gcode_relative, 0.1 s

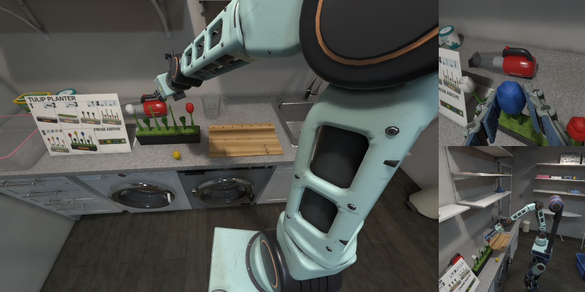R 531 414 326, 58 58 -57, 71 -71 0, 35. Base. Camera -3 142 651, 64 6 -77, 9 -100 0

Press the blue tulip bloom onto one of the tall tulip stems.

G91 G1 X3.3 Y14.8 Z5.2 A0.0 B0.0 C0.0 S26.7
